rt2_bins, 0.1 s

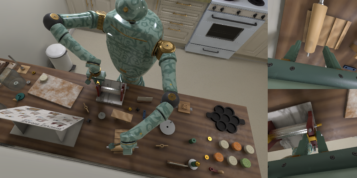R 371 -59 142, 0 0 -100, 36 -93 0, 21. L 604 322 89, -1 0 -100, -86 -52 1, 59. Base. Camera 727 361 1014, -45 -19 -87, -51 85 8

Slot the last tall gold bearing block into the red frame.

0 128 129 121 128 128 128 255 128 128 128 128 128 128 117 128 128 128
